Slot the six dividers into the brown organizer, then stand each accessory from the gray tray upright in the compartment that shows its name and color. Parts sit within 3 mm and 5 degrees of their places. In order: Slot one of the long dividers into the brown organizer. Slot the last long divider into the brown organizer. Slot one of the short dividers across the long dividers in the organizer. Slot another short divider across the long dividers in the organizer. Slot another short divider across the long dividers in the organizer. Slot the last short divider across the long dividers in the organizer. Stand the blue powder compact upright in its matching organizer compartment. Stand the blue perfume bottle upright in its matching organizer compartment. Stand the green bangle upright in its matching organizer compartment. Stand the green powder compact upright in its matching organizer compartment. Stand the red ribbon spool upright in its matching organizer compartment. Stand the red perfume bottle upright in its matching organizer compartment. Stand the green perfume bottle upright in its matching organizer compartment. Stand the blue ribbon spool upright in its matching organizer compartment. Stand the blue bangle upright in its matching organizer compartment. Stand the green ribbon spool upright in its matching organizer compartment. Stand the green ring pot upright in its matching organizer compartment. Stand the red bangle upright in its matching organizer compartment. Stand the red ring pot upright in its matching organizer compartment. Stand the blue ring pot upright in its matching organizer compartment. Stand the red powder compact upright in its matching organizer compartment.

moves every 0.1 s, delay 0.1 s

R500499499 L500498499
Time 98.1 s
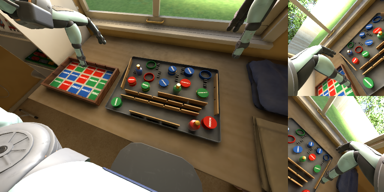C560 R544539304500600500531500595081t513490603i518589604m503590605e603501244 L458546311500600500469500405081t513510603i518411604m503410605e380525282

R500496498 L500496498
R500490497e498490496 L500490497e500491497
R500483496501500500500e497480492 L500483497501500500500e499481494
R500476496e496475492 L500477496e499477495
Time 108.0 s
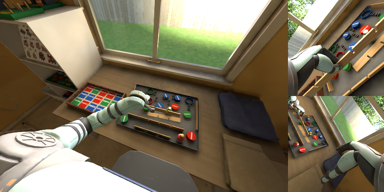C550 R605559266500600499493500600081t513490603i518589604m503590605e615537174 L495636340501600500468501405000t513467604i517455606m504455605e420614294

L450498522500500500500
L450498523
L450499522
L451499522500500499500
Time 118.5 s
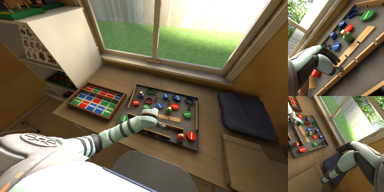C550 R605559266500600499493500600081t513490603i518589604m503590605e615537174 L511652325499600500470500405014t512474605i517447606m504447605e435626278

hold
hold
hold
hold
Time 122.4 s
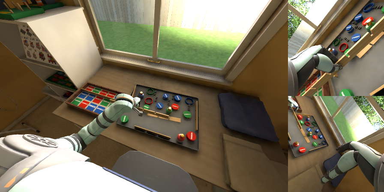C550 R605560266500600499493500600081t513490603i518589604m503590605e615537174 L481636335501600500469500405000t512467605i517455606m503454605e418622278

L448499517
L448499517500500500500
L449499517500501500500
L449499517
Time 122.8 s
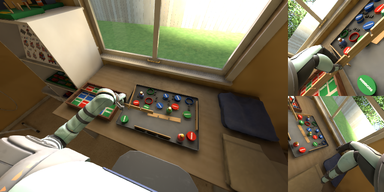C550 R605560266500600500493500600081t513490603i518589604m503590605e615537174 L456636344502600500468500405000t512467605i517455606m503454605e396612273

L449498518500500500500
L449498518500500499500e478482491
L449499517500501499500e482484492
L449499517e485484494
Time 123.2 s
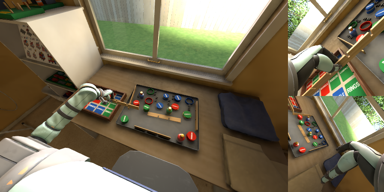C550 R605559266500600499493500600081t513490603i518589604m503590605e615537174 L434636352503600499467500406000t512467605i517455606m503454605e385603269

L449499517500501500500e488485497
L449500517e491487500
L449503517500500500500e494491503
L451505517500500499500e497493506
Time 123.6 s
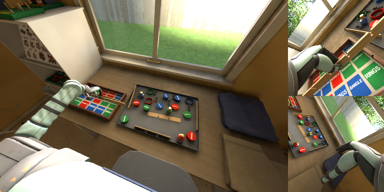C550 R605560266500600500493500600081t513490603i518589604m503590605e615537174 L411637360504600499466500406000t512467605i517455606m503454605e381597269

L454509516500501500500e500497509
L459513514500501500500e504501511
L472518509
L484519505
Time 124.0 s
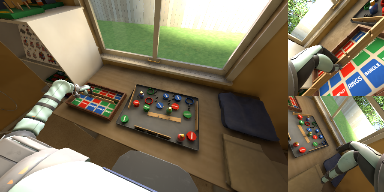C550 R605559266500600500493500600081t513490603i518589604m503590605e615537174 L394643366506600498465501406000t512467605i517455606m503454605e382597273

L493512502t501485494i500510496m500504498
L499503500500500501500
hold
hold
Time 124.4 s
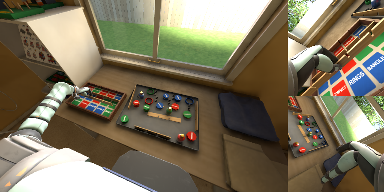C550 R605559266500600499493501600081t513490603i518589604m503590605e615537174 L392646366505600498465500406000t512467605i517455606m503454605e384598274

hold
hold
hold
L501498499
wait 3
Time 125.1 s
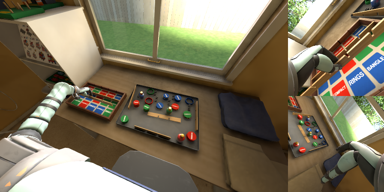C550 R605559266500600499493501600081t513490603i518589604m503590605e615537174 L392646366505600498465500406000t512467605i517455606m503454605e384598274

L501504498502498499500
L502509497504497498500
L501507497504498498500
L500503498
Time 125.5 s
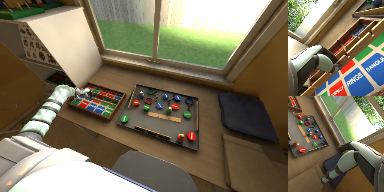C550 R605559266500600499493501600081t513490603i518589604m503590605e615537174 L393649366507600503468505405000t512467605i517455606m503454605e385601271

L500501499
L500502500
L500504500
L500505499
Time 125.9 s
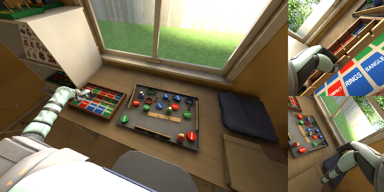C550 R605559266500600499493501600081t513490603i518589604m503590605e615537174 L393651366507600503468505405000t512467605i517455606m503454605e386602271

hold
hold
hold
L499500499
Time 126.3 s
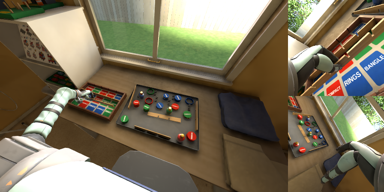C550 R605559266500600499493501600081t513490603i518589604m503590605e615537174 L393652366507600503468505405000t512467605i517455606m503454605e386603271

L499502499500500501500
L499503500500500502500
L499502500501500502500
L500502499
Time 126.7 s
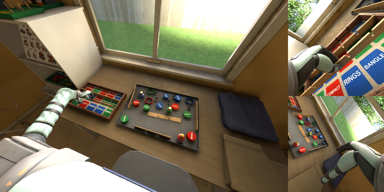C550 R605559266500600499493501600081t513490603i518589604m503590605e615537174 L392654366505600503468505405000t512467605i517455606m503454605e386603271

L501502500500500501500
L501502500500500502500
L500501498
L500501498501500501500
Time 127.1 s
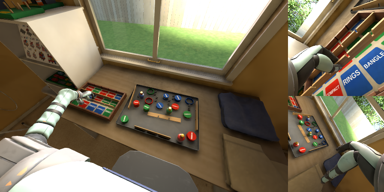C550 R605559266500600499493501600081t513490603i518589604m503590605e615537174 L392656366504600503468504405000t512467605i517455606m503454605e387604271

L500502499
L501503499
L501503499
L501503499500500501500
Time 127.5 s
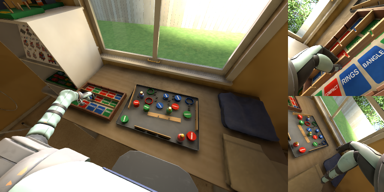C550 R605559266500600499493501600081t513490603i518589604m503590605e615537174 L392657366503600504468505405000t512467605i517455606m503454605e387604271

L500504500
L500504500
L500503499
L500502499
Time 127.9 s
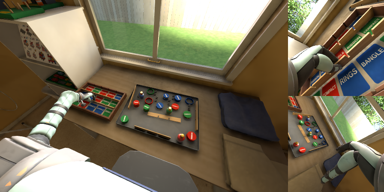C550 R605559266500600499493501600081t513490603i518589604m503590605e615537174 L393660365502600504468505405000t512467605i517455606m503454605e388605271

L500501499
L500501499t501491497i500506498m500503499
Lt500498500i500501500m500501500
Lt500501500i500499500m500499500
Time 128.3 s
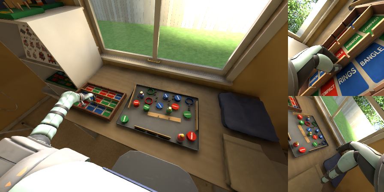C550 R605559266500600499493501600081t513490603i518589604m503590605e615537174 L392661365502600504468505405001t512468605i517454606m503453606e389606271

Lt500501500i500499500m500498500
Lt500502499i500498499m500498499
Lt500502500i500498500m500497500
L500498500t500506500i500493500m500495500
Lt501505500i500495500m500496500
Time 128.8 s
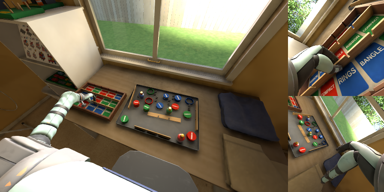C550 R605559266500600499493501600081t513490603i518589604m503590605e615537174 L392661365502600504468504405007t512470605i517451606m503450605e389606271

Lt501503500
hold
hold
hold
L500485499
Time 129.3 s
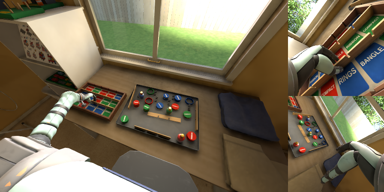C550 R605559266500600499493501600081t513490603i518589604m503590605e615537174 L392661366502600504468504405014t512474605i517447606m503447605e389606271

L502471499t500502500i500498500m501498500
L510464497t500508500i500493500m501493500
L521463494500499500500t500513500i500487500m500487500e490491493
L535470491t500517500i500484500m500484500e496497493
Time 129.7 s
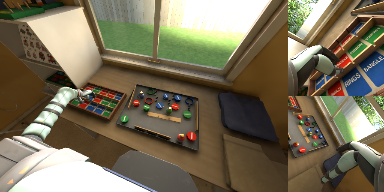C550 R605559266500600499493501600081t513490603i518589604m503590605e615537174 L397647365502600504468505405028t512481605i517440606m504440605e384601269

L545481489499499500500t500516500i500484500m500484500e501503496
L550489488e506507499
L551493488499499500500e509511501
L551495489e513513504
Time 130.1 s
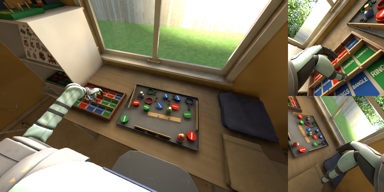C550 R605559266500600499493501600081t513490603i518589604m503590605e615537174 L415642360501600503470503405057t512495605i517425606m504425605e385603268

L551498489499499499500e516516506
L551498488499498499500e520516507
L551498487e523517508
L551498488499499500500
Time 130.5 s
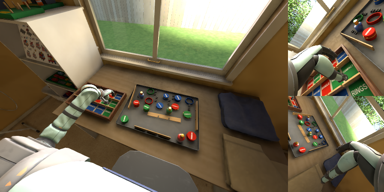C550 R605559266500600499493501600081t513490603i518589604m503590605e615537174 L441641355501600502472502404059t512497605i517425606m504425605e395612271

L551499488
L551499488
L551499488499499500500
L551498488
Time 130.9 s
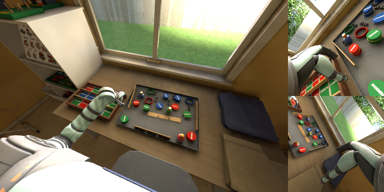C550 R605559266500600499493501600081t513490603i518589604m503590605e615537174 L461641351500600501473501404059t512497605i517425606m504425605e404617274

L550498487
L550499487500499500500
L550499488
L550499488
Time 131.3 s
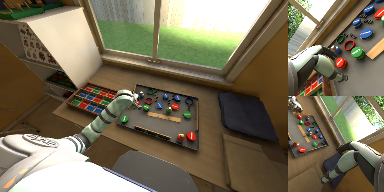C550 R605559266500600499493501600081t513490603i518589604m503590605e615537174 L486641345500600501475501403059t512497605i517425606m504425605e426624279

L550498488
L550499487499499499500e536500510
L550500487e527493520
L550501488e523487527
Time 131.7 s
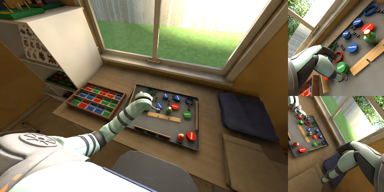C550 R605559266500600499493501600081t513490603i518589604m503590605e615537174 L508642340500600500476500403059t512497605i517425606m504425605e441624284

L548504489e522484528
L538513491e516484525
L527522493e510487520
L513526496e503492512
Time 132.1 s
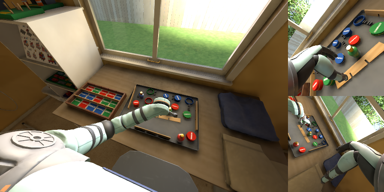C550 R605560266500600499493501600081t513490603i518589604m503590605e615537174 L526648336499600500476500403059t512497605i517425606m504425605e449618294

L502525498e498498504
L498515499
hold
L498499500500500500500
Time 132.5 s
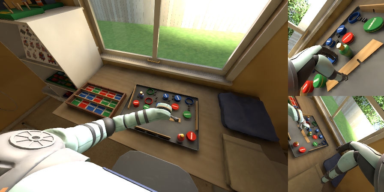C550 R605559266500600499493501600081t513490603i518589604m503590605e615537174 L527655335500600500476500403059t512497605i517425606m504425605e449617295

hold
hold
Lt501502500i500498500m500504499
Lt500506500i498493500m500519492
Lt500510499i496489499m501535475
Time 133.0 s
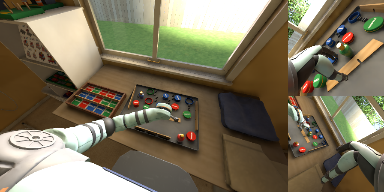C550 R605559266500600499493500600081t513490603i518589604m503590605e615537174 L527655336500600500476500403060t513499605i517422606m504431603e449617295

Lt500511498i496489498m501532463
Lt500508498m502518470
hold
Lm500502494
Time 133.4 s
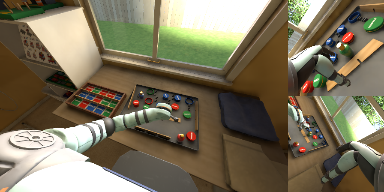C550 R605559266500600499493500600081t513490603i518589604m503590605e615537174 L527655336500600500476500403059t512509603i513411604m505463568e449617295

Lm500501496
Lm500500497
hold
hold
hold
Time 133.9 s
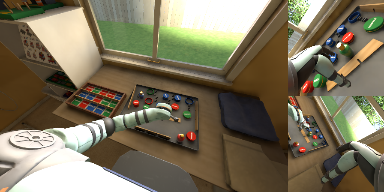C550 R605559266500600499493500600081t513490603i518589604m503590605e615537174 L527655336500600500476500403060t512510603i513411604m505463563e449617295

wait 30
Lt501499501
Lt501492500i500506502
Lt500486496i499511498
Lt500485489i500512495
Lt500488488i500511488
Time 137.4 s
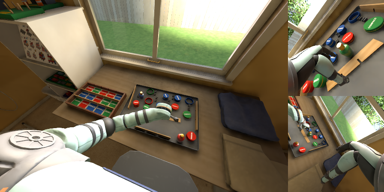C550 R605559266500600499493500600081t513490603i518589604m503590605e615537174 L527655336500600500476500403044t513499602i513421605m505463563e449617295

Lt500494492i500510488
Lt500496496i500503494
Lt500497498i500503497
Lt500499500i500500501m500500499
Lt500495499i501506498m500500498
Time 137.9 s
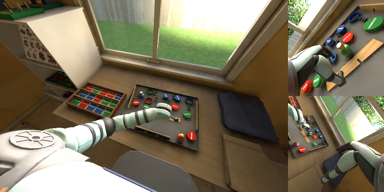C550 R605559266500600499493500600081t513490603i518589604m503590605e615537174 L527655336500600500476500403029t513489591i513432592m505463563e449617295

Lt500499500i500499500m500500499
L500504499t500496499i500501499
L500512499t500502500i500499500m500500501
L499517499
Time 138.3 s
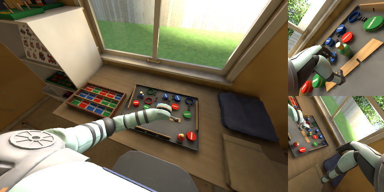C550 R605559266500600499493500600081t513490603i518589604m503590605e615537174 L527658336500600500476500403025t513486591i513433592m505463562e449617295

L499520499
L499519500
L499517500
L499513499
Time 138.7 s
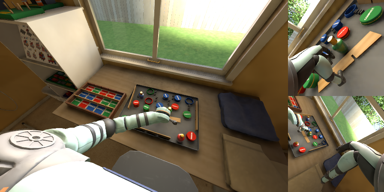C550 R605559266500600499493500600081t513490603i518589604m503590605e615537174 L527666336500600500476500403028t513488591i513433592m505463562e449618294

L499507499
L499503499
hold
hold
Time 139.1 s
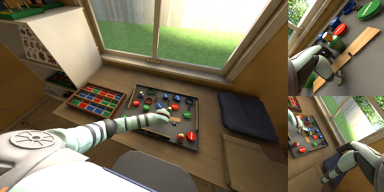C550 R605559266500600499493500600081t513490603i518589604m503590605e615537174 L527669335500600500476500403028t513488591i513433592m505463562e449618294

hold
hold
hold
L498499500
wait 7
L498499499
hold
L499499500
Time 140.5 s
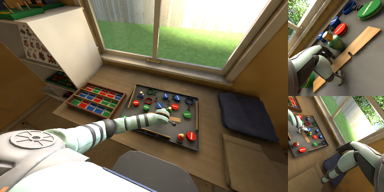C550 R605559266500600499493500600081t513490603i518589604m503590605e615537174 L527669335500600500476500403028t513488591i513433592m505463562e449618294

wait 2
Li500501500
Lt500494500i500505500
hold
Li501505500
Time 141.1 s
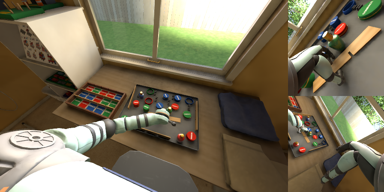C550 R605559266500600499493501600081t513490603i518589604m503590605e615537174 L527669336500600500476500403024t513486591i513436592m505463562e449618294

Li501505500
Li501505500
Lt500501500i500505500
Li500501499
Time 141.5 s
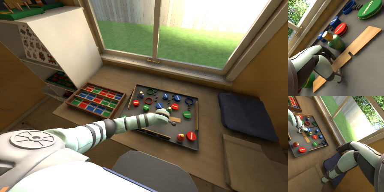C550 R605559266500600499493500600081t513490603i518589604m503590605e615537174 L527669336500600500476500403018t513483591i514442592m505463562e449618294

L499499499t500498499i500502499m500500498
Lt501496498i501502498m500500497
Lt501496499i501505499
L499499500t501496499m500500497
Lt500496499
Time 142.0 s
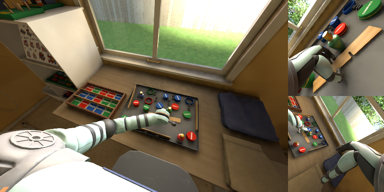C550 R605559266500600499493500600081t513490603i518589604m503590605e615537174 L527669336500600500476500403017t514482590i515442591m505463560e449618294

Lm500500497
hold
L499500500
Lm500500498
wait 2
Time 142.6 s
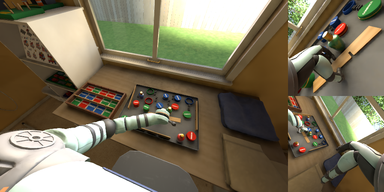C550 R605559266500600499493500600081t513490603i518589604m503590605e615537174 L527669336500600500476500403016t514482591i514442592m505463555e449618294

L499499499m500500498
hold
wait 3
L499497500
L499494500
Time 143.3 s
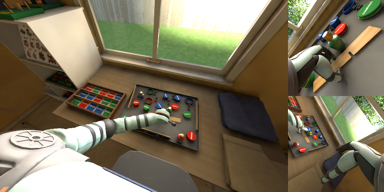C550 R605559266500600499493500600081t513490603i518589604m503590605e615537174 L527669336500600500476500403016t514481591i514442592m505463553e449618294

L499491500
L499489499
L499488499
L499487500
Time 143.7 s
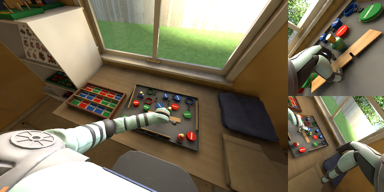C550 R605559266500600499493500600081t513490603i518589604m503590605e615537174 L527665335500600500476500403016t514481591i514442592m505463553e449618294

L499486500
L499486499
L499491499
hold
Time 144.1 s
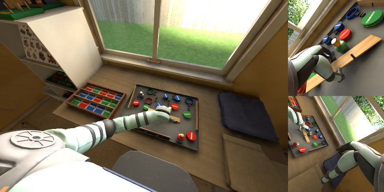C550 R605559266500600499493500600081t513490603i518589604m503590605e615537174 L527661335500600500476500403016t514481591i514442592m505463553e449618294

hold
L498505497
L498510494
L497512492
